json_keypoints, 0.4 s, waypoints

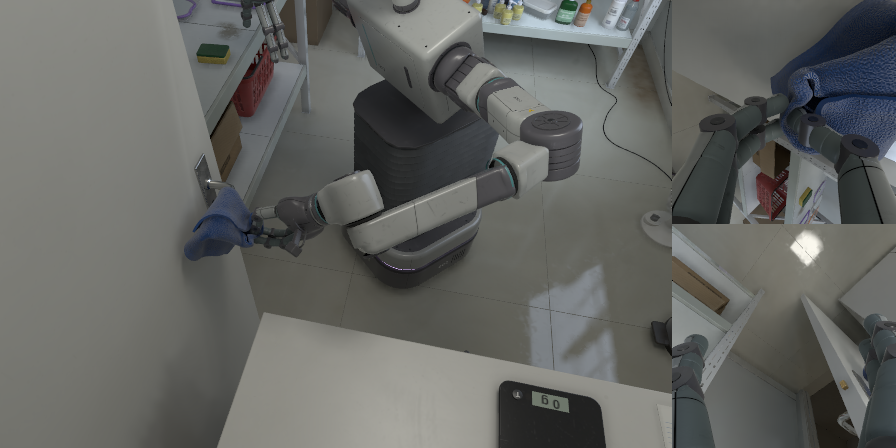R 565 32 1153, 0 0 -100, 0 100 0, 126, tips 0 -75 146, 12 74 147, -12 74 147. L 758 349 966, 53 -55 -65, 46 -46 76, 0, tips 0 10 145, 12 -4 147, -12 -5 146. Camera 933 885 1691, -33 -52 -79, -84 54 0
{"right": {"points": [565.4, 32.1, 1273.1, 565.1, -41.3, 1153.3, 565.1, 104.8, 1152.9], "thumb": [0.0, -74.9, 145.6], "index": [11.5, 73.6, 146.7], "middle": [-11.5, 73.6, 146.7]}, "left": {"points": [693.7, 414.2, 1043.3, 762.1, 344.1, 973.2, 753.0, 353.4, 958.0], "thumb": [0.0, 9.8, 145.4], "index": [11.5, -4.4, 147.0], "middle": [-11.5, -4.7, 145.6]}}

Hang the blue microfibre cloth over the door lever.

{"right": {"points": [564.8, 32.1, 1273.3, 564.7, -41.2, 1153.4, 564.6, 104.9, 1153.2]}, "left": {"points": [698.3, 409.5, 1032.1, 766.9, 339.5, 962.1, 757.9, 348.7, 946.9], "thumb": [0.0, -12.6, 133.2], "index": [11.5, 14.3, 137.6], "middle": [-11.5, 10.6, 138.1]}}
